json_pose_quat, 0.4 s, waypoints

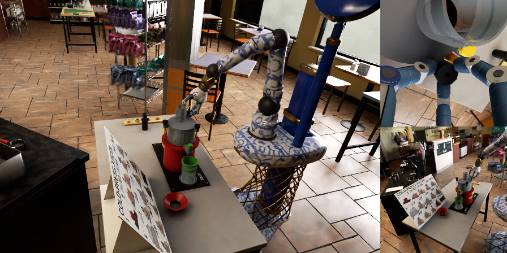R 467 -107 271, 37 -15 -92, 10 -98 19, 22, tips 0 -18 146, 19 11 147, -15 9 146. Base. Camera 924 1011 878, -34 -80 -50, -94 34 9
{"arm": {"position": [0.467, -0.107, 0.271], "rotation": [0.087, 0.977, 0.066, 0.184], "gripper": 0.022, "thumb": [0.000, -0.018, 0.146], "index": [0.019, 0.011, 0.147], "middle": [-0.015, 0.009, 0.146]}, "base": [0.000, 0.000, 0.000]}

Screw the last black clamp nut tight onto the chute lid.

{"arm": {"position": [0.470, -0.107, 0.272], "rotation": [0.139, 0.957, -0.204, 0.154], "gripper": 0.006, "thumb": [0.000, -0.005, 0.140], "index": [0.001, 0.000, 0.137], "middle": [-0.002, 0.000, 0.138]}}
